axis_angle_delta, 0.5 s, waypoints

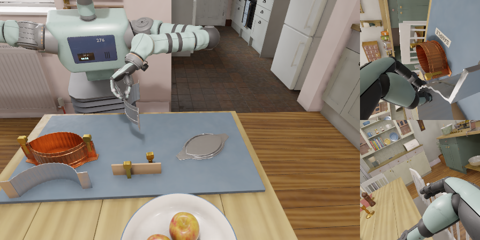R 453 -313 342, 74 55 -38, 57 -82 -7, 81, tips 13 -10 103, 18 89 104, 3 90 105. L 491 84 174, 70 -2 -72, 3 100 0, 0, tips 13 -31 105, 19 -40 105, 3 -43 105. Base. Camera 1166 67 562, -76 25 -59, 30 95 3

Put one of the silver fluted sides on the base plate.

right position: 0.0 0.0 0.0; rotation: -0.52 -0.84 -0.13 0.1
left position: 5.9 7.8 -1.1; rotation: 0.00 -0.01 1.00 34.6; gripper: 0.0; thumb: 0.1 -1.4 -0.5; index: -0.2 0.9 -0.4; middle: 0.0 0.2 -0.2
base: 0.0 0.0 0.0
